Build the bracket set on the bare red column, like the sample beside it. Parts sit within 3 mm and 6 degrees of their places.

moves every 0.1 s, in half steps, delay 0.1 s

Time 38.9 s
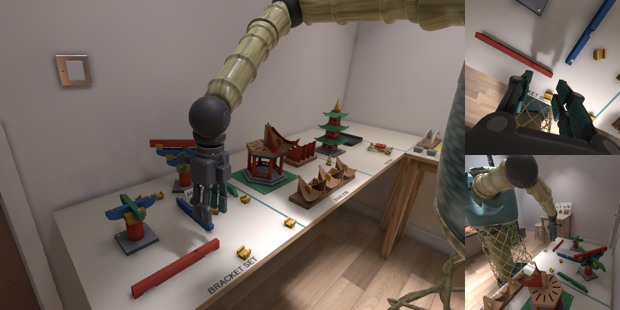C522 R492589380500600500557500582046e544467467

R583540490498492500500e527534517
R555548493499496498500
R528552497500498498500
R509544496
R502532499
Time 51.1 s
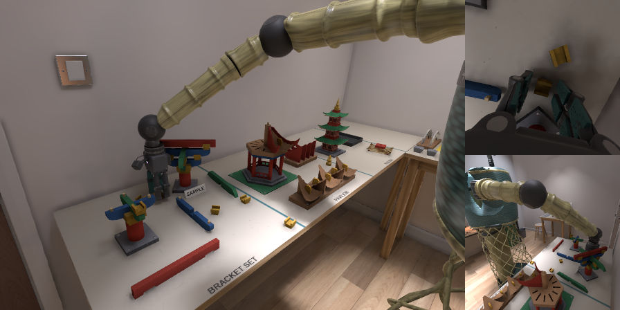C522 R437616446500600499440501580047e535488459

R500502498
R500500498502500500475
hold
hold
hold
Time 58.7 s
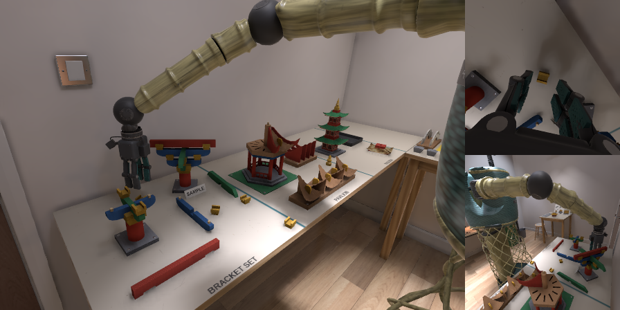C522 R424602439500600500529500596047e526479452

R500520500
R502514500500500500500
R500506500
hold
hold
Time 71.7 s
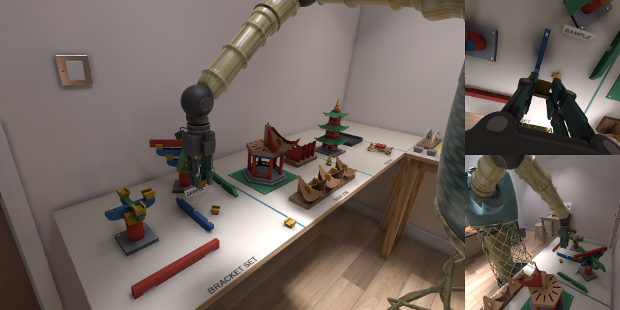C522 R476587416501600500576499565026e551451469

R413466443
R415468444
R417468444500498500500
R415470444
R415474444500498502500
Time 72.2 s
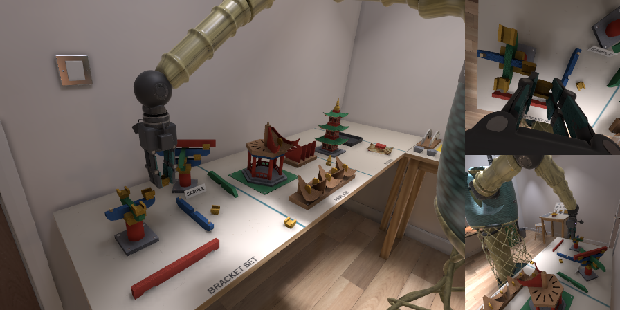C522 R452577400501600500576499566026e533449456

R413474443
R419480446
R431492454
R453516467
R471538482
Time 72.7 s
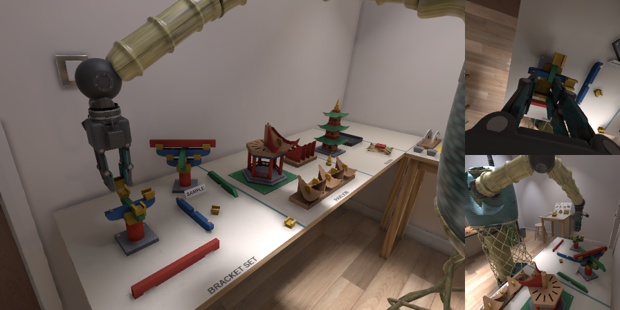C522 R430572385501600500575500566026e517452441

R487540493
R496534499
R500522500
R502514499
hold
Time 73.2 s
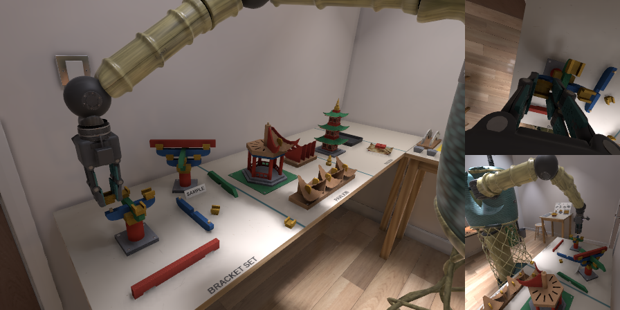C522 R426581383500600500575500566026e513458436

R500502500
hold
hold
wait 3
R502510500500498500500
R504520499
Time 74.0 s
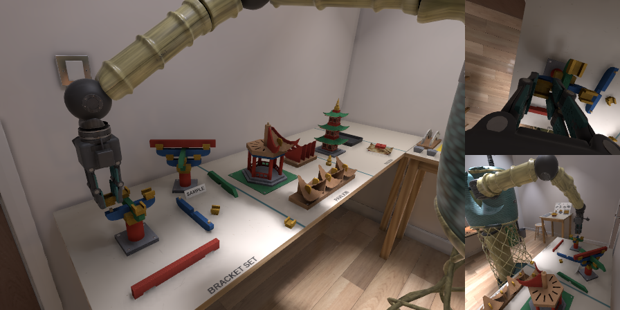C522 R426582383500600500575500566026e513459436

R502520499
R500512500
R500510500
R500510498
R500508498
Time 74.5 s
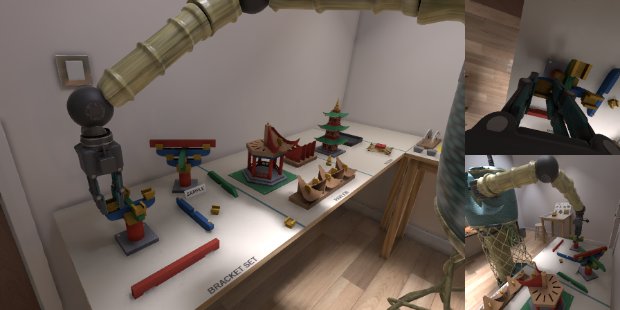C522 R426586383500600500574500567026e512462436

R500506500
hold
hold
hold
hold
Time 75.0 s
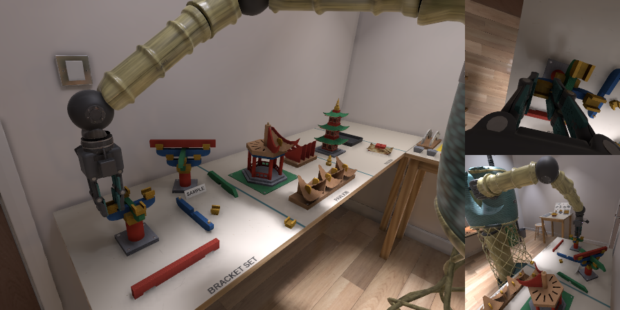C522 R426587383500600500574500567026e512462436

R500500498500500500510
hold
hold
R500500500
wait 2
R500474500
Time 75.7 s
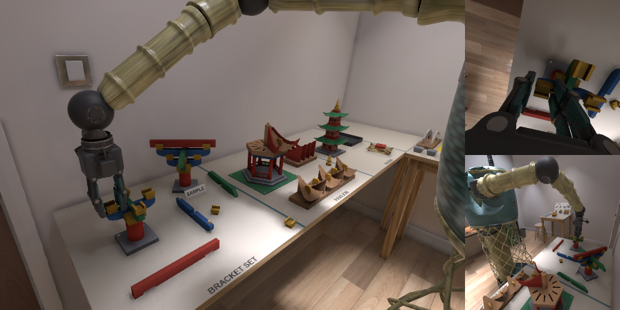C522 R426587383500600500574500567037e512462436

R502448500
R509436504502502500500e520460518
R521440514504502501500
R545462528505500503500
R565488543507500506500
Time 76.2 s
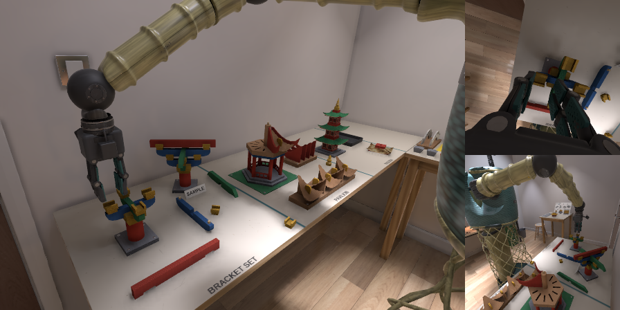C522 R429575384499600501575500566037e516454439

R582510552507502506500
R589516556509502506500
R589520557509500506500
R589522557509500506500
R589530556509502506500
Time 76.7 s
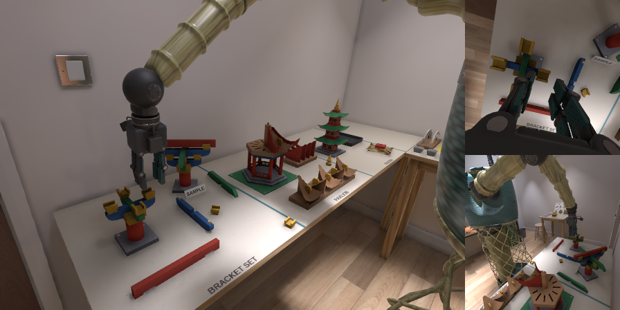C522 R450577399492599508575500566037e530445452

R585536555509502506500e548504539
R577548548507502504500e542516537
R564556541505502503500e531528531
R541558527504500501500
R521554514
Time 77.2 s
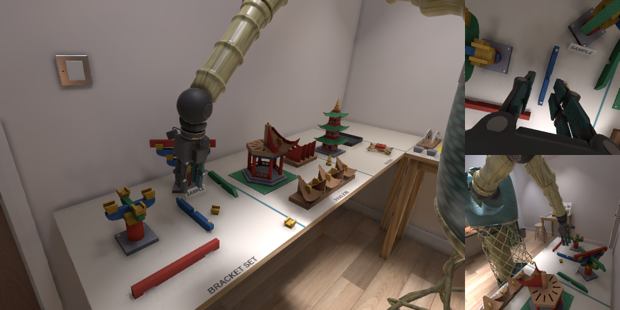C522 R472588413487598515576500565037e542447462

R508544502
R502534499
R500520500
R500512500
R500506500
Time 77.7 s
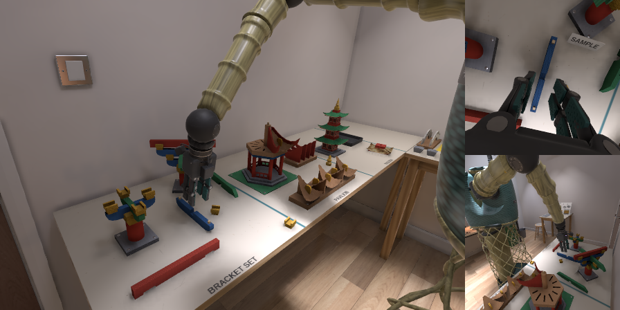C522 R475599415487598516576500565037e541454463

hold
hold
hold
hold
R497526503
R492554508
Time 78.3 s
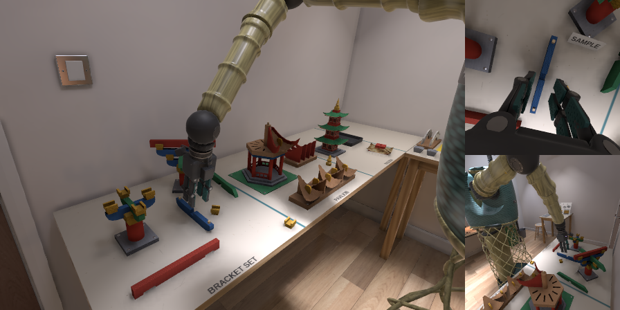C522 R475601415487598516576500565037e541455463

R491564510
R491558510
R494542507
R497526503
R498512500
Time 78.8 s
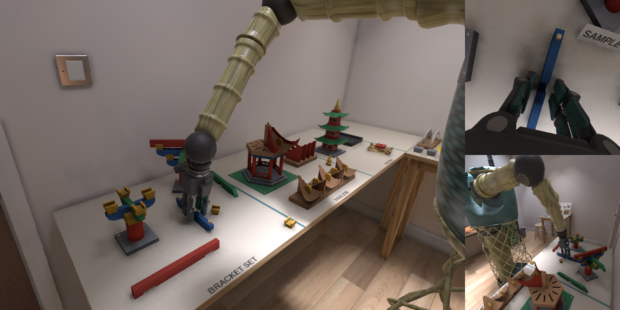C522 R473616418487598516576499565037e536466461

hold
hold
R500498500500500500475
hold
R500500500
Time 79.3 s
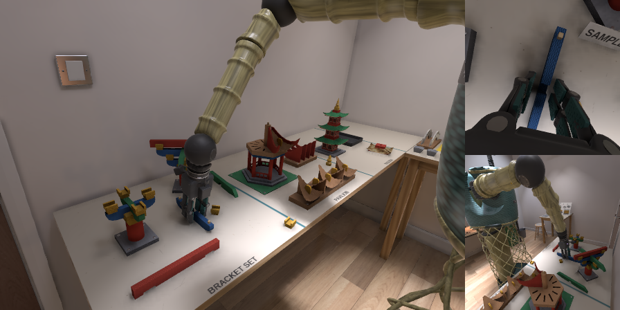C522 R473617418487598516576500565030e536467461

hold
hold
hold
R503476497
R506448491
R510418486
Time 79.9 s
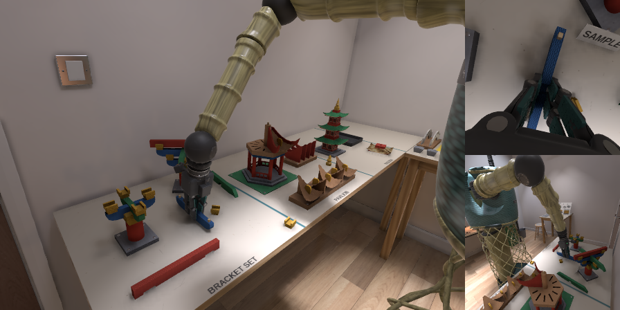C522 R473613417487598516576500565015e536465461

R513400483
R510392486
R506392491
R503390495500500500500
R501392496
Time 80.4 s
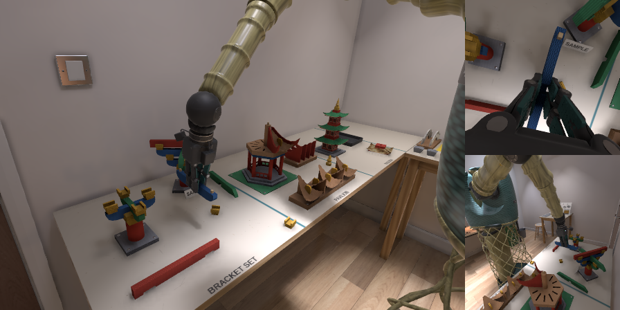C522 R476585414486598516576500565015e545447464

R493402494500492498500
R484418490500482498500
R475448485500472498500
R469476482500464498500
R468490481500462500500
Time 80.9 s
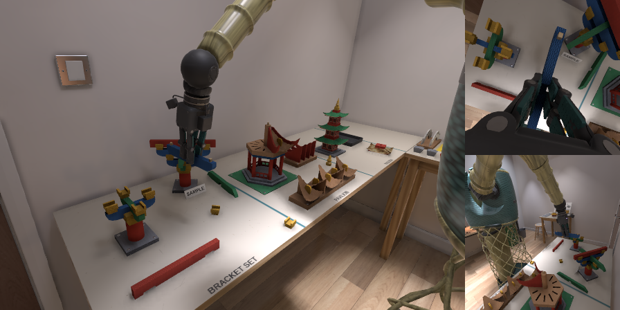C522 R472564412484598514564499577015e552431464

R469496484500462502500
R469500482498462501500
R469500482500464500500
R469500482500464500500
R469502482500462500500
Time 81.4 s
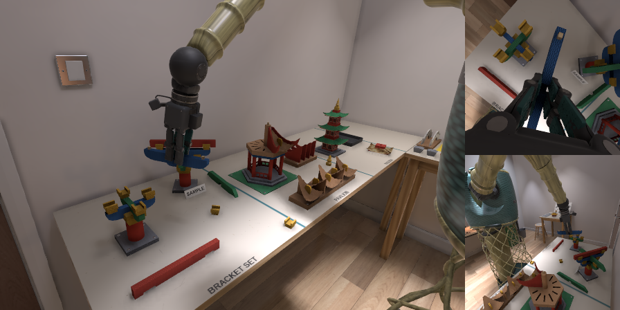C522 R463564407480598507533499594015e548431461

R469502482500462500500
R469502484500462500500
R469502482498462500500
R469500482498462500500
R471500482500462500500
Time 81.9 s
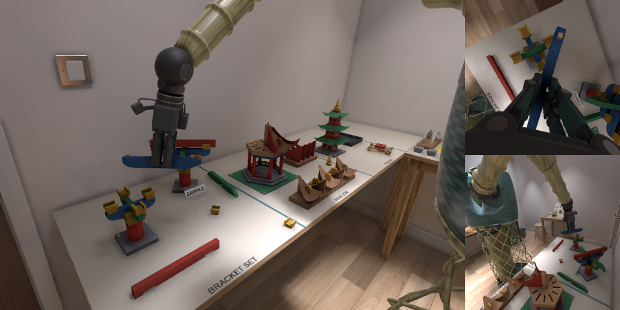C522 R455564402480598499497500600015e543433459

R471502482500464502500
R469502482500462502500
R469502484500462500500
R469504482500462500500
R468504481500462500500
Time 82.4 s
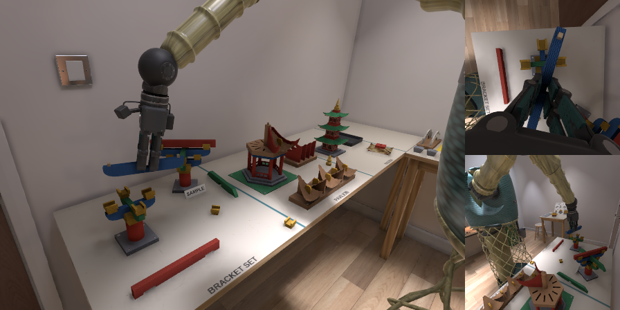C522 R446565397481598492461500592015e539438457

R464508479500462500500
R464516479500464500500
R471534482500474500500
R480546489500484502500
R489542493500492502500
